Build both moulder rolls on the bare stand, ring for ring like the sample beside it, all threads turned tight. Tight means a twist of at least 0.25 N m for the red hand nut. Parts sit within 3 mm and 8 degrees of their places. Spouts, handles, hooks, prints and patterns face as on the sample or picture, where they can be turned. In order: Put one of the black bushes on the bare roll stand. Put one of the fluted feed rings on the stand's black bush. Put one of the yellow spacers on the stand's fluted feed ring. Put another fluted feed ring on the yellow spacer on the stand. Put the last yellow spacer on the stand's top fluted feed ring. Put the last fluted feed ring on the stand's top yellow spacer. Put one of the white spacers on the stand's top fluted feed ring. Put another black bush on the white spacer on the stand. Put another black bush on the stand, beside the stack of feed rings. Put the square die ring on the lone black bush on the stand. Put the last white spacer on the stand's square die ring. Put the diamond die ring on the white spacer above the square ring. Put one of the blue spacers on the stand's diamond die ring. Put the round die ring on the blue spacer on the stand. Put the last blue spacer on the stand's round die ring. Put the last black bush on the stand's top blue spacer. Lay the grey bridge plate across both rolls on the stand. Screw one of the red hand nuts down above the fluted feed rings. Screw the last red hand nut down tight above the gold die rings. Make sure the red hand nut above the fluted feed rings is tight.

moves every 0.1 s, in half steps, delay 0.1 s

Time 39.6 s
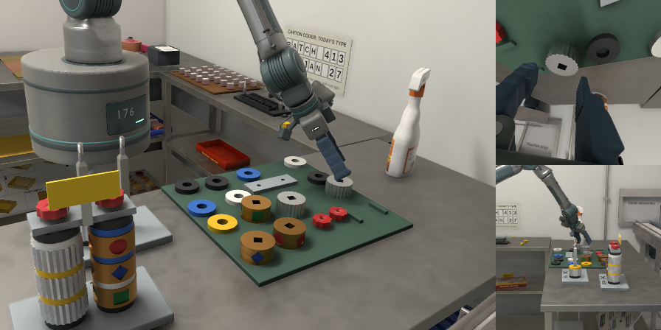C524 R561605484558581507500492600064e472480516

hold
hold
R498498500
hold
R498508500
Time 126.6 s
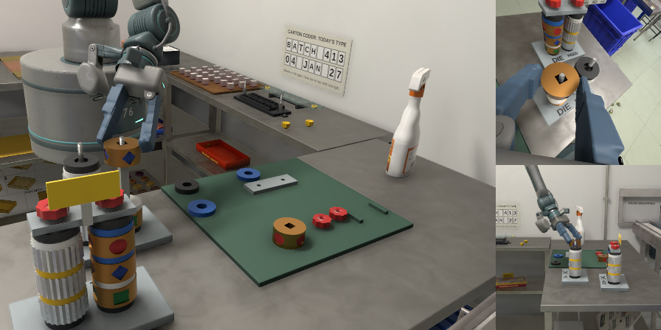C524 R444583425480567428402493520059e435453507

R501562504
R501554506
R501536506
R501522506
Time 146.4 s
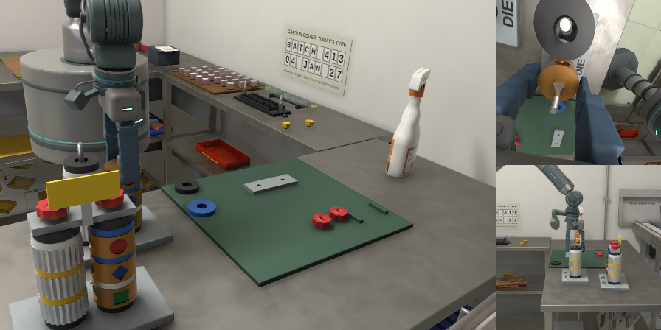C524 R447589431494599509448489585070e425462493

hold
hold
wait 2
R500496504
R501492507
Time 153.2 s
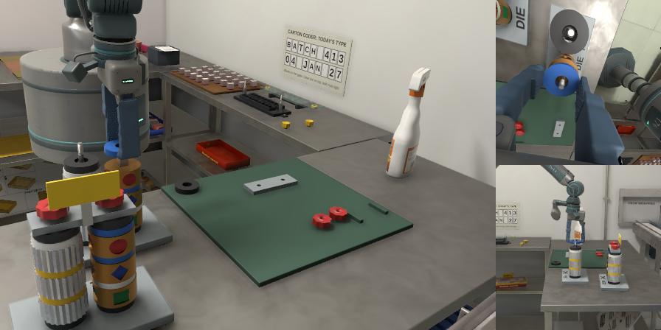C524 R447581430494599509448489585055e425460495

R500512504
R501504503500500500510
R501500503500500500505
R499500502
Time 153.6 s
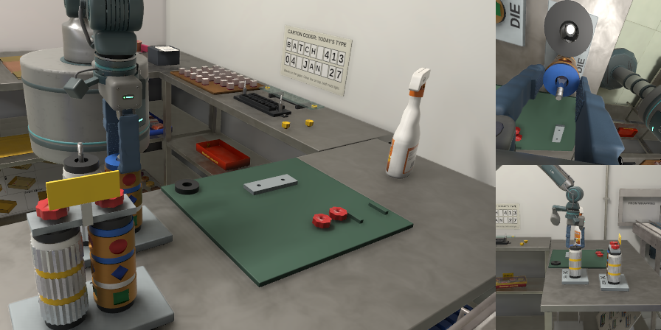C524 R447585430494599509448490585064e425461495

hold
hold
hold
R497496505
R500492509
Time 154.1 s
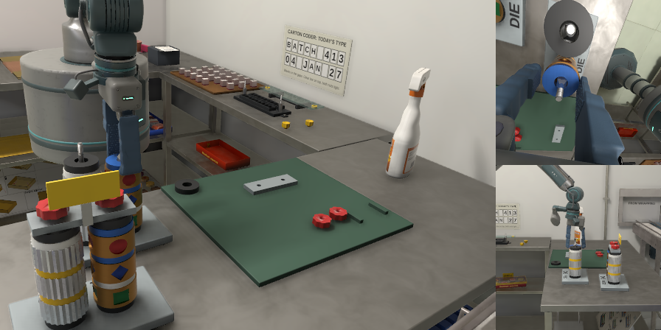C524 R447585430494599509448490585060e425460495

R514482517
R530474528
R552474551
R564484575
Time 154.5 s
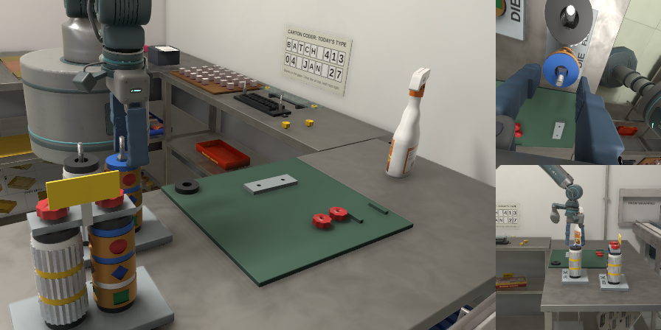C524 R454581437494599508448490585060e427457499

R561508592
R551536598502500501497
R538558598
R530568596
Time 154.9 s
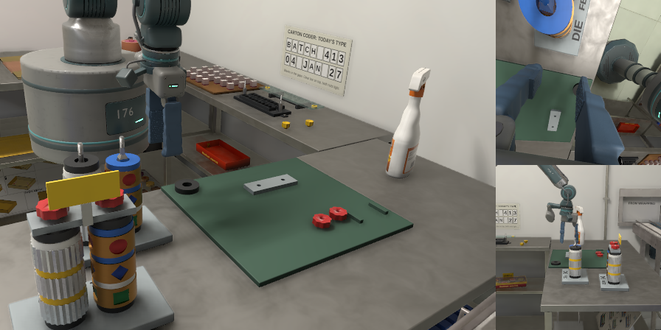C524 R464589456493599509448489585057e434454506

R524574595
R524572590
R522566578
R517554561
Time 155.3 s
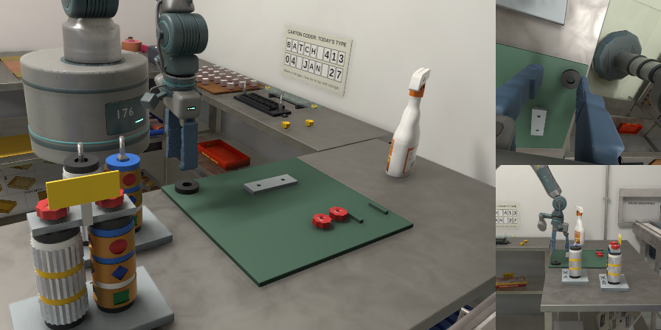C524 R469602471494599509448489585057e442457507

R510536537
R503520520
R501508507
hold
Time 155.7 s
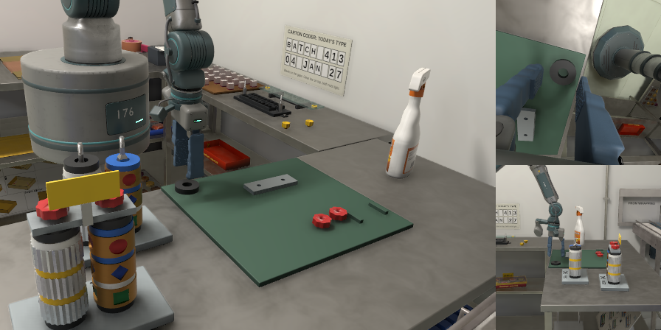C524 R470608476494599509448489585057e445460507

hold
hold
R499516502
R499534502
R501540503
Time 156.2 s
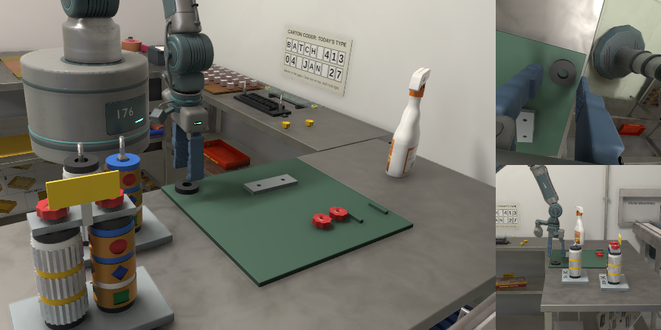C524 R470611476494599509448489585057e447462505

R502530501
R499524502
R498520504
R498514504
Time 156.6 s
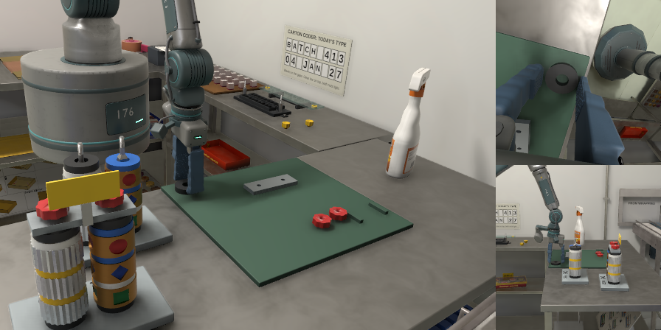C524 R470617476494599509448489585057e449467503

hold
hold
R499498502
R499498502500500500482
hold
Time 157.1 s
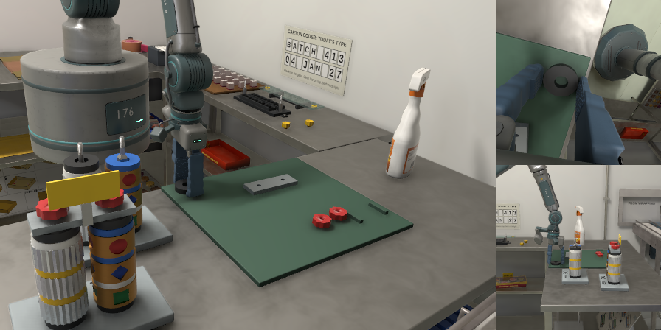C524 R470618476494599509448489585057e449467502

hold
hold
hold
hold
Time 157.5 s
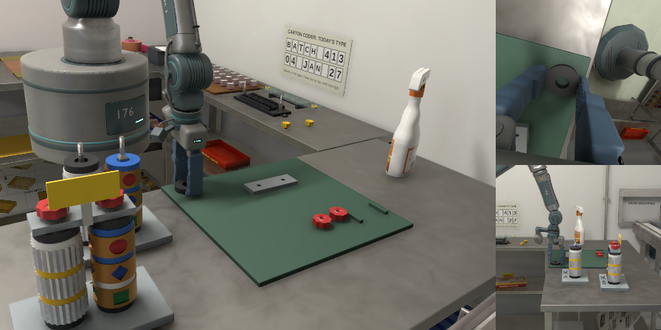C524 R470618476494599509448489585053e449467502

R499480502
R498456499
R493426487
R486412472
R476408453
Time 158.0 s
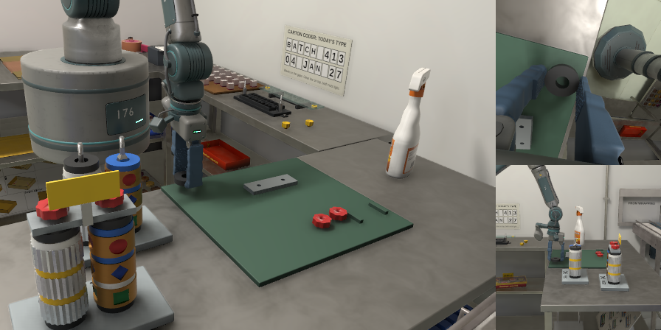C524 R469608474494599509448489585053e444459506

R468412437
R464416428
R465418426
R464420428
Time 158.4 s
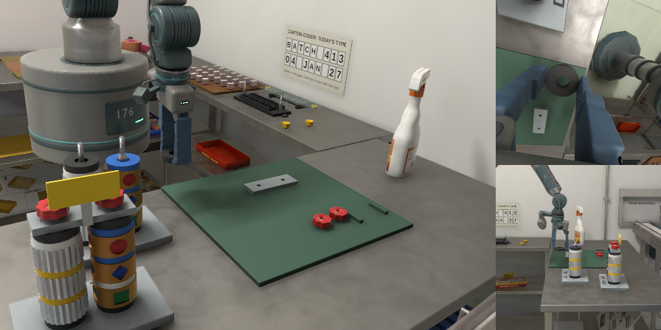C524 R462589460494599509448489585053e434453507

R464420428
R462422427
R463424426
R461430425
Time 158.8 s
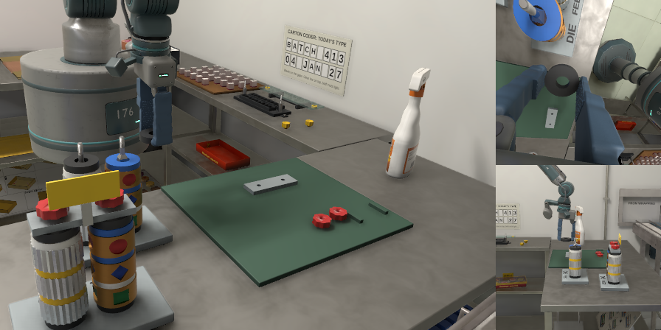C524 R454574444494599509448489585053e426450506

R463440426
R468468437
R476494455
R487512477
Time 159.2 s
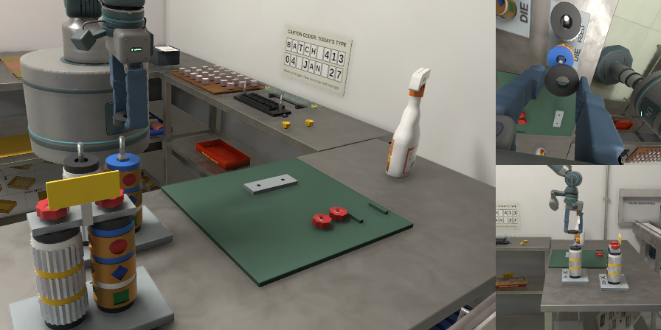C524 R448567432494599510448489585053e423453501

R495512493
R499508502
hold
R498498504498500499500
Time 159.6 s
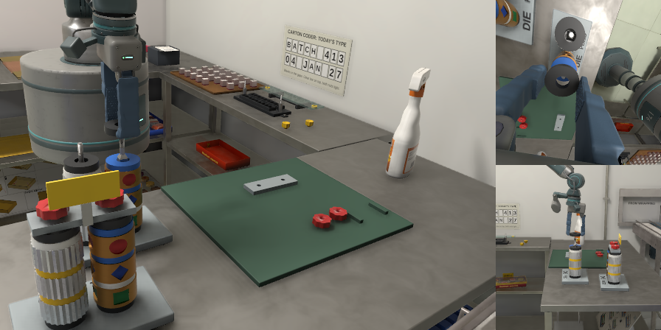C524 R447569430494599509448489585053e423454500

hold
hold
hold
R499516502
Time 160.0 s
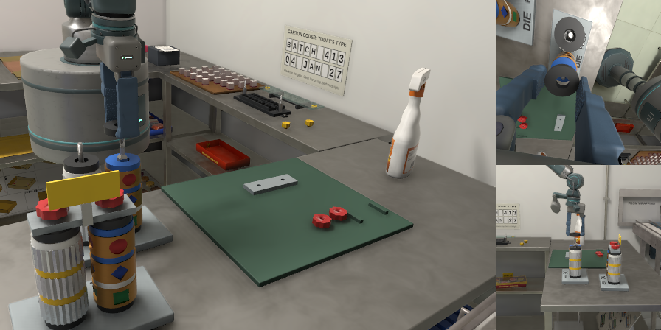C524 R447569430494599509448490585053e423454500

R499536502
R498550504
R499546502
R500538504
